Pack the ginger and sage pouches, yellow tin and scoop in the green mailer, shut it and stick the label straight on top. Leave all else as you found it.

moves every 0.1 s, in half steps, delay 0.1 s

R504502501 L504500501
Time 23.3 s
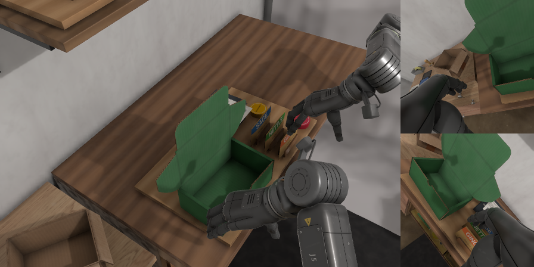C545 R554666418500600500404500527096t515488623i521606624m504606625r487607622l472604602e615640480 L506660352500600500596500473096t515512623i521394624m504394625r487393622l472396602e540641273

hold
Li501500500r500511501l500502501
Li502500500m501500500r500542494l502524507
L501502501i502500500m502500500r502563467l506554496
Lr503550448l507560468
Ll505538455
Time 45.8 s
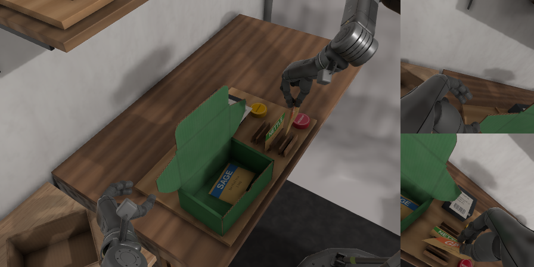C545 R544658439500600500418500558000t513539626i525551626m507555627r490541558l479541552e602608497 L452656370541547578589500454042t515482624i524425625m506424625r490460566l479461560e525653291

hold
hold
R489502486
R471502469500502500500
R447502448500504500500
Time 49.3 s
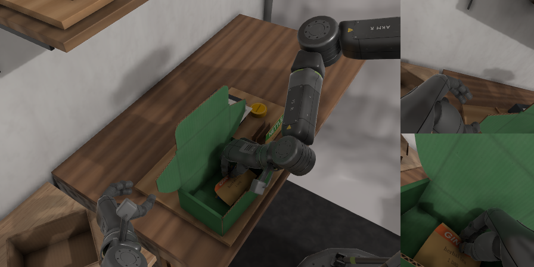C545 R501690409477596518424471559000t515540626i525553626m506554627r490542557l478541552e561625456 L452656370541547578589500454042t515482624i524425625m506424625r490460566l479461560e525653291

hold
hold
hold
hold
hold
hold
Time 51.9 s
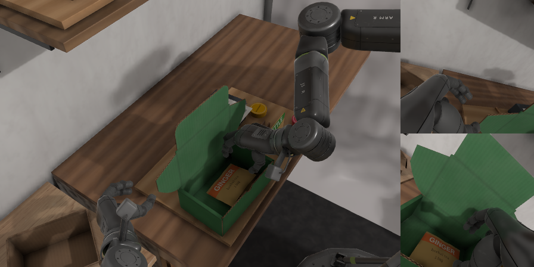C545 R508674405477596518424471559058t515511624i524583625m506583625r490541566l479539560e560617457 L452656370541547578589500453042t515482624i524425625m506424625r490460566l479461560e525653291

R579460588494494492500t500487500i500513500m500513500e555462596
R579466594494492492500t500486500i500514500m500514500e569462598
R576470597494492492500e583468595
R574474595496494490500e593468591
R570476597496494490500e604470582
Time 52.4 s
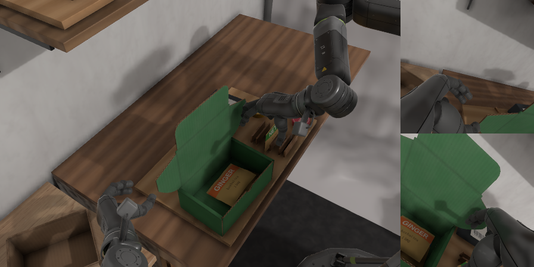C545 R524665424482598512420478555089t515495624i524599626m507599626r490541566l479539560e576609480 L452655370541547578589500454042t515482624i524425625m506424625r490460566l479461560e525653291

R566480598494494489500e620470581
R552496604493492490500e628478567
R532514604493492490500
R504534599494492492500
R484550591496494490500
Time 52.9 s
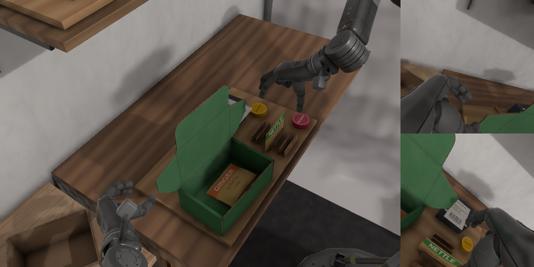C545 R538662448490599506415488551091t515494624i524600626m507600625r490541566l479539560e608604500 L452655370541547578589500453042t515482624i524425625m506424625r490460566l479461560e525654291

R471558581497494492500
R465560575496494493500
R467562574494494494500e491508497
R470560574494496494500
R474550564497496497500
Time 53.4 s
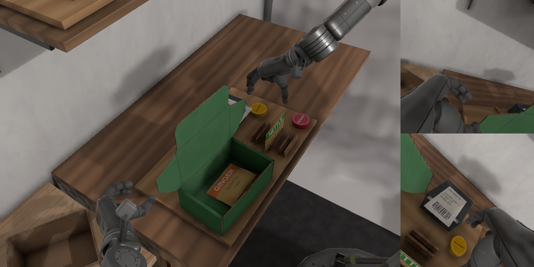C545 R531676468497600502411497546091t515494624i524600626m507600625r490541566l479539560e619607502 L452656370541547578589500454042t515482624i524425625m506424625r490460566l479461560e525654291

R478540548497496497500
R489524528
R497510511
hold
hold
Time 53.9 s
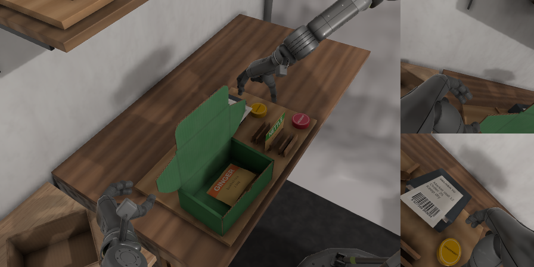C545 R526684479500600500410500544091t515494624i524600626m507600625r490541566l479539560e618609502 L452656370541547578589500454042t515482624i524425625m506424625r490460566l479461560e525654291

hold
hold
R503518500t500505500i500496500m500495500
R503534497
R503552497t500505500i500496500m500495500
R503556497t500505500i500496500m500495500
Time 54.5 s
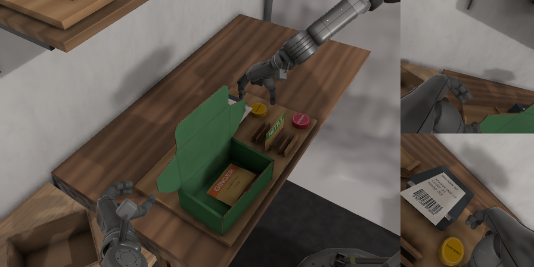C545 R526688478500600500410500544082t515499624i524596626m507595625r490541566l479539560e617610502 L452656370541547578589500454042t515482624i524425625m506424625r490460566l479461560e525654291

R504554499501500499500t500505500i500496500m500495500
R504540501t500505500i500496500m500495500
R503524500500500500500t500505500i500496500m500495500
Rt500505500i500496500m500495500
Rt500504500i500496500m500495500
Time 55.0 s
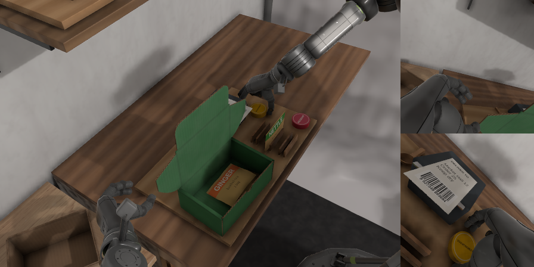C545 R526698478500600500410500544068t515506624i524590626m506588625r490541566l479539560e614616501 L452656370541547578589500454042t515482624i524425625m506424625r490460566l479461560e525654291

R503500503t500504500i500496500m500495500
Rt500504500i500496500m500495500
Rt500504500i500496500m500495500
Rt500504500i500496500m500495500
Rt500504500i500496500m500495500
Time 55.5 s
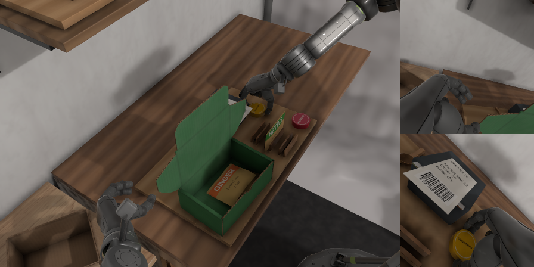C545 R526698478500600500410500544055t515512624i524583626m506580626r490541566l479539560e614616501 L452656370541547578589500454042t515482624i524425625m506424625r490460566l479461560e525654291

Rt500499500i500495500m500498500
Ri500495500m500500499
Ri500495500
Ri500494500
Rt500506500i500498500m500498500
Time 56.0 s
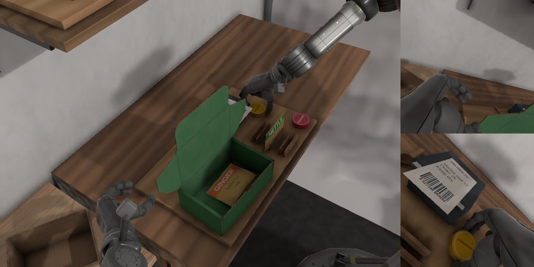C545 R526697478500600500410500544053t515510624i524577626m506578625r490541566l479539560e615616501 L452656370541547578589500454042t515482624i524425625m506424625r490460566l479461560e525654291

R503500500t500512499i500498499m500495499r500500497l500500498
R503486500t501516498i499496499m500493499l501500497e487486499
R503470500i499494499r500500497
R501452501i499491499m500493499r500500497l501501497
R503440500t501513499
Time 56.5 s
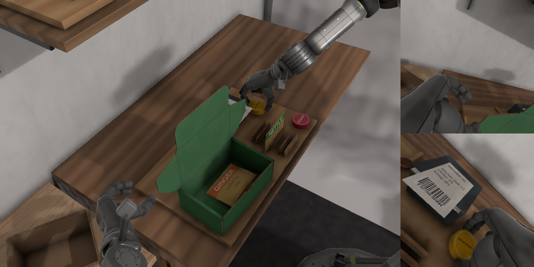C545 R526694478500600500410500544049t515514624i524578625m506577625r490541563l479539557e615614501 L452656370541547578589500453042t515482624i524425625m506424625r490460566l479461560e525653291

R504424501r500500497l500500498
R504416501i499492499r500501497l500500498e499458501
R501428501
R501448501i499493499r500501497l500501498
R503474500
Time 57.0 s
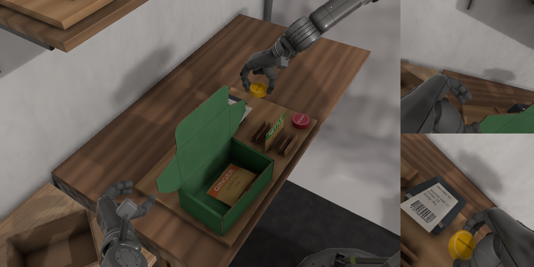C545 R526676478500600500410500544049t515513624i524577625m506576625r490541559l479540553e619606502 L452656370541547578589500454042t515482624i524425625m506424625r490460566l479461560e525653291

hold
Rr500501499l500501499
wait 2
R508500480
R512498456
R518496422
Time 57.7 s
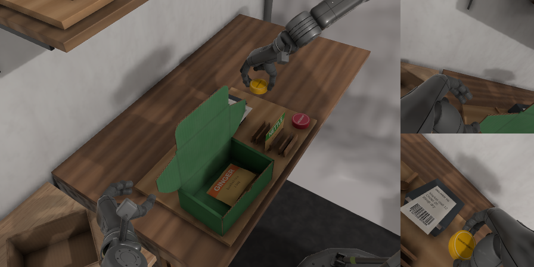C545 R526673477500600500410500544049t515513624i524577625m506576625r490542557l478542551e619604502 L452656370541547578589500454042t515482624i524425625m506424625r490460566l479461560e525653291

R522496401e440498486
R526496385
R526496385
R520494385500498500500
R510496384e394502457
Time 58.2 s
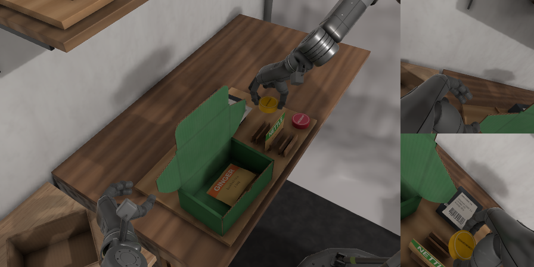C545 R531672453500600500410500544049t515513624i524577625m506576625r490542557l478542551e608605500 L452656370541547578589500454042t515482624i524425625m506424625r490460566l479461560e525654291

R489498386
R466498391
R444500400
R431500410e396508415
R421500415499498501500e406504410
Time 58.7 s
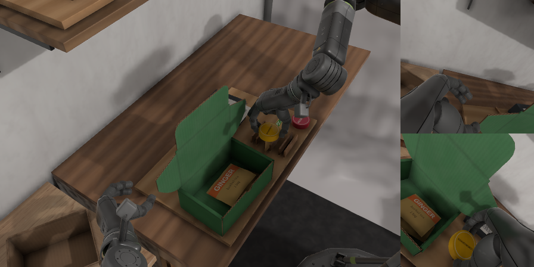C545 R526671425500600501410500543049t515513624i524577625m506576625r490542557l478542551e583607486 L452656370541547578589500454042t515482624i524425625m506424625r490460566l479461560e525654291

R419500420e417502410
R419502420e426506407
R419500420e430510397
R419502420e440510399
R421508423
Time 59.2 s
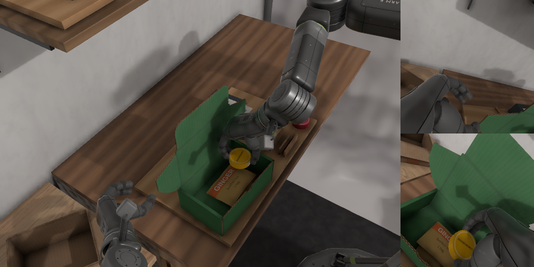C545 R505671404500600500410500543049t515513624i524577625m506576625r490542557l478542551e564608465 L452656370541547578589500454042t515482624i524425625m506424625r490460566l479461560e525653291

R437532438e462548407
R457556455e479578424
R479576479499498501500e498596451
R494582494e510594467
R503578503e515586473
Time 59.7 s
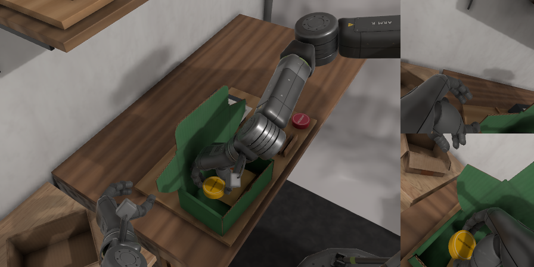C545 R490680390501600500409501542049t515513624i524577625m506576625r490542557l478542551e557620448 L452656370541547578589500454042t515482624i524425625m506424625r490460566l479461560e525653291

R506566503e515570473
R504554501e510548473
R504544501
R503524503
hold
